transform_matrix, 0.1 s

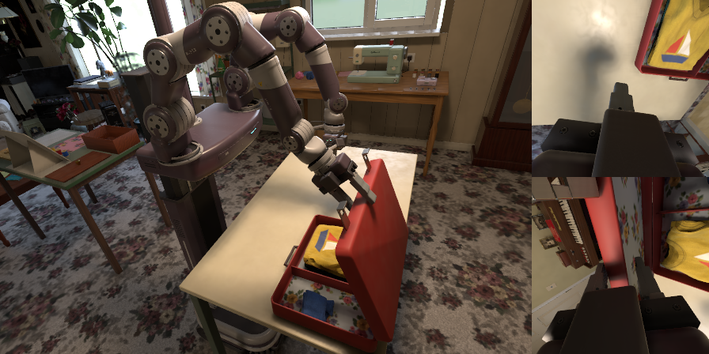R 556 -140 312, 70 -1 -71, -71 -1 -70, 47. L 395 164 210, -1 -20 -98, 0 -98 20, 0. Base. Camera 645 -723 770, -43 73 -54, 89 44 -11
right matrix: 0.004 -0.714 0.701 0.556 -1.000 -0.012 -0.006 -0.140 0.012 -0.701 -0.714 0.312; gripper: 0.047
left matrix: 1.000 0.001 -0.008 0.395 0.000 -0.979 -0.204 0.164 -0.008 0.204 -0.979 0.210; gripper: 0.000
base: 0.000 0.000 0.000

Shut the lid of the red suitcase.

right matrix: 0.004 -0.715 0.699 0.534 -1.000 -0.012 -0.006 -0.139 0.013 -0.699 -0.715 0.303; gripper: 0.046
